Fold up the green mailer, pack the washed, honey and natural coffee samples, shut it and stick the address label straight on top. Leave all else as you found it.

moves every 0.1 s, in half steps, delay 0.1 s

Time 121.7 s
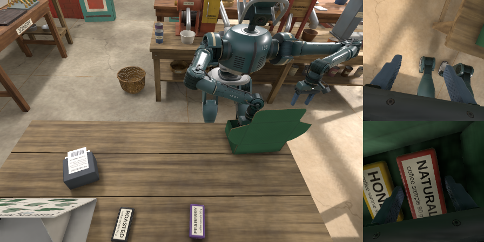C548 R592699407503598479401501490070e519631438 L666673447501600491401500489070e726616496

R500498500
R500484500
R500464500
R500434498
R498408498500498500500e495452507
R484406499500488502500e480450514
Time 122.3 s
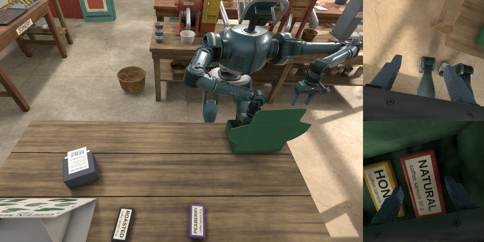C548 R592689407503598479401501490070e518625439 L666673447501600491401500489070e726616496

R464418500498474502500
R433440499497454505500
R408454497497434507500
R395462491497424509500
R398462483496420511500
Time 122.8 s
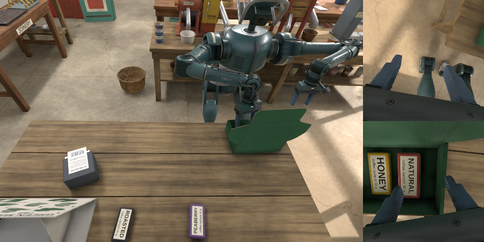C548 R576672407507597479412496453070e500620448 L666673447501600491401500489070e726616496

R405462467494420511500e441500545
R415462454496420511500e459500533
R424462436495418509500e482500515
R432462422495420509500e504498497
R440466421495426509500e520494484
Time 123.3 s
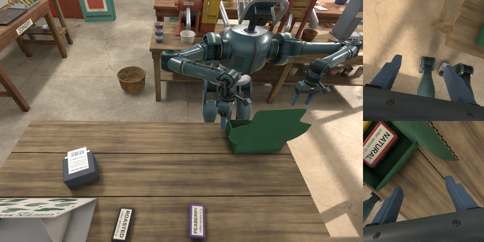C548 R553661395514597482466488407070e492621455 L666673447501600491401500489070e726616496

R451470427495434509500
R467478447495452507500
R480486467497470505500
R491494483498484502500
hold
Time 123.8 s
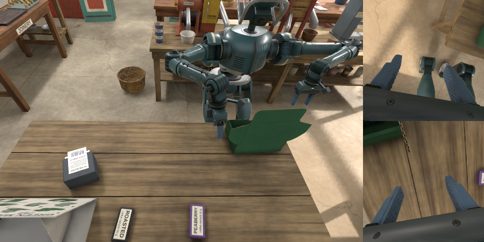C548 R543655381517598486510485402070e497620451 L666673447501600491401500489070e726616496

hold
hold
B499502500
B495509499
B491518499
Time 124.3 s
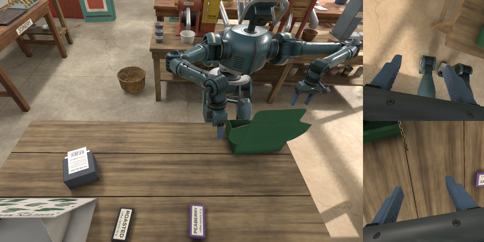C548 R544655381517598487511485402070e498620452 L667673447501600492401500489070e727616497

B488524498
B487525498
B489520499
B494511500
hold
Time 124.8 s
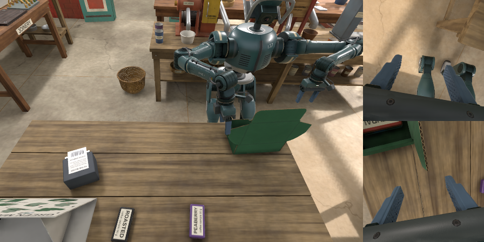C548 R554655388516598486511484402070e508620459 L677673454501600491401500489070e737616503

hold
hold
hold
hold
hold
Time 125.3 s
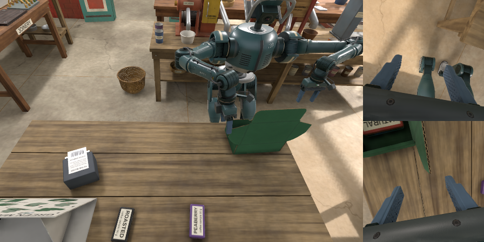C548 R554655388516598486511484402070e507620459 L677673454501600491401500489070e737616503

L496498489503490504500
L491496473504478510500
L483492450507460517500
L478488429510444523500
L473484413513432526500
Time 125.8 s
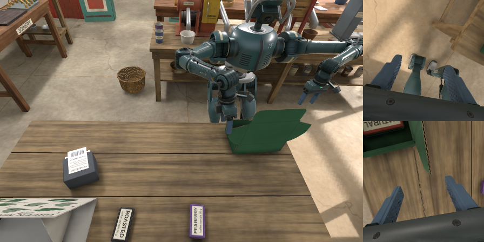C548 R554655388516598486511484402070e508620459 L674672444492600495408490463070e734616497

L472484407513426530500e472494454
L470482406513424530500e470492456
L469482404513424530500
L469482404513424530500
L473484403511424531500
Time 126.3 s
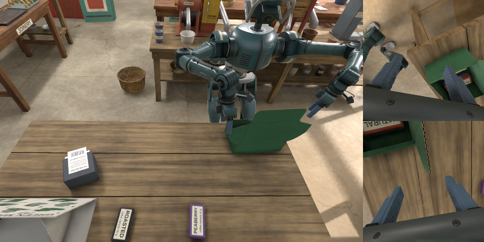C548 R554655388516598486511484402070e508620459 L666668419468595494457480412070e726615485

L474482405511428529500
L477484413511434527500
L483488434508450521500e478498477
L489492459504468513500
L495496481501486506500
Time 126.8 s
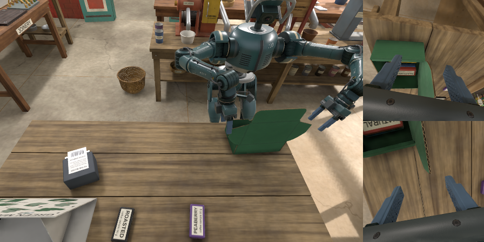C548 R554655388516598486511484402070e508620459 L661664400455588482509484402070e719616477

L499500494500496502500
hold
hold
R513506502 L486504498
R527512504 L471510497
R542520507 L457518495
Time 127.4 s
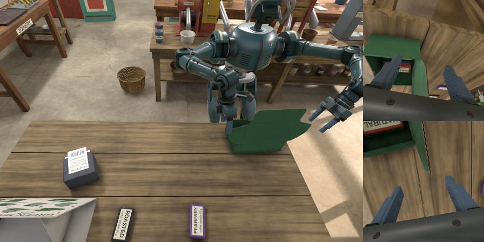C548 R555656388516598486511484402070e508620458 L659664399455587481511484402070e717616476

R548522508 L452520492
R544520507498500502500 L454518494
R533514505 L464512494
R521508503500500500500 L481506497
L494502499
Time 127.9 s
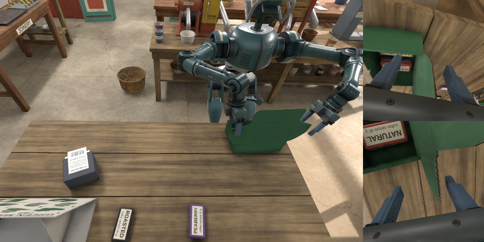C548 R566661390515598486511484402070e511621456 L648669397455587481511484402070e713617471

hold
hold
L500500500
hold
R498500500
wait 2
